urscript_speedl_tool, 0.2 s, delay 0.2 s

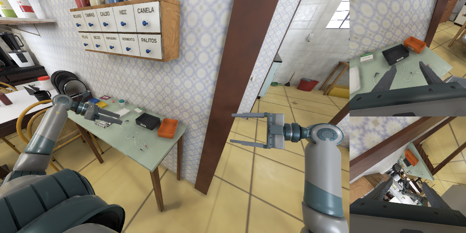R 264 358 402, -83 31 47, -15 68 -71, 104. L -339 441 576, 72 61 33, 51 -14 -85, 81. Camera 1401, 0 59 81, 100 0 0

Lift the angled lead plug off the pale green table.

speedl(in_tool([-0.010, -0.008, 0.086, -0.16, 0.15, -0.57]), a=5) # right
rq_move(54) # right
speedl(in_tool([-0.001, -0.152, 0.078, 0.09, -0.48, 0.12]), a=5) # left
rq_move(108) # left
